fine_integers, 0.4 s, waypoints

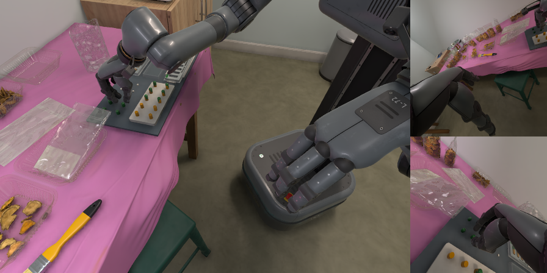R 689 -161 782, 0 -1 -100, 81 -59 1, 13, tips 16 32 123, 25 62 125, 6 61 125, -13 40 67. L 449 274 935, 0 0 -100, -100 0 0, 96, tips 17 13 122, 29 -106 123, 6 -107 125, -18 -107 121. Camera 652 367 1206, -24 -58 -78, -93 37 1
68875,-16056,78175,27950,14156,-65,1319,1625,3193,12343,2482,6176,12515,560,6147,12473,-1307,3993,6688,44908,27382,93527,22207,-22208,-7,9600,1688,1269,12194,2906,-10602,12347,560,-10694,12458,-1799,-10701,12100

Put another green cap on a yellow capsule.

68933,-16013,76495,27935,14151,5,1344,1636,3195,12338,2491,6233,12517,560,6106,12469,-1318,3994,6661,44902,27372,93540,22204,-22209,-6,9600,1688,1269,12194,2906,-10602,12347,560,-10694,12458,-1799,-10701,12100
